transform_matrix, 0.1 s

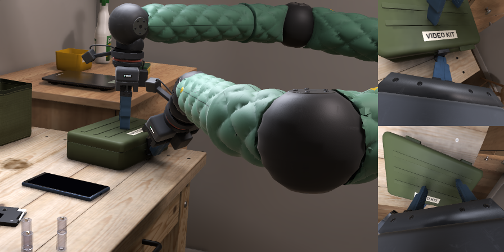R 914 36 74, 0 1 -100, 39 -92 -1, 70. L 821 80 32, 50 -50 -71, -58 -80 16, 0. Camera 431 1301 408, 25 -94 -24, -96 -27 7
right matrix: 0.922 0.388 -0.001 0.914 0.388 -0.922 0.005 0.036 0.001 -0.005 -1.000 0.074; gripper: 0.070
left matrix: 0.649 -0.578 0.495 0.821 -0.330 -0.800 -0.501 0.080 0.686 0.162 -0.710 0.032; gripper: 0.000

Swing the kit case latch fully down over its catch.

right matrix: 0.922 0.388 -0.001 0.914 0.388 -0.922 0.002 0.036 0.000 -0.002 -1.000 0.065
left matrix: 0.648 -0.578 0.496 0.823 -0.330 -0.800 -0.501 0.080 0.687 0.161 -0.709 0.033
